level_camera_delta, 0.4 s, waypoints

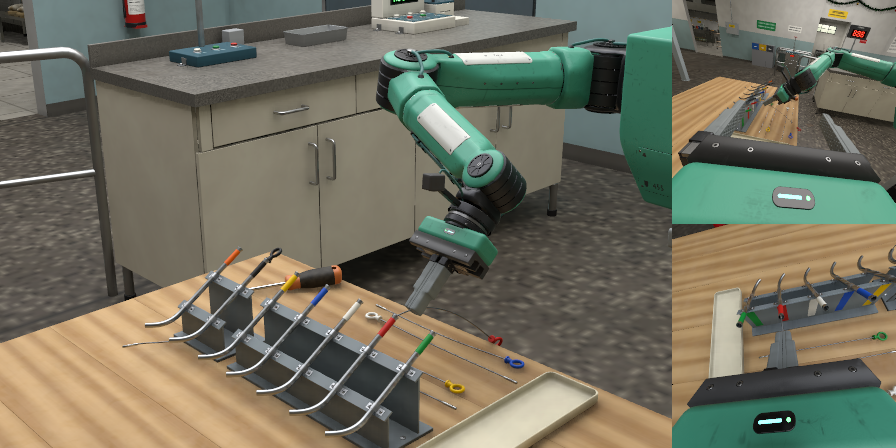R 99 543 1147, -56 68 -48, -65 0 76, 0. L 401 368 969, -75 7 66, 66 3 75, 110. Camera 1492, -1 35 94, 100 2 0

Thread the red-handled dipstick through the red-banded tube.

R493498495508499491500 L500500500500500500500
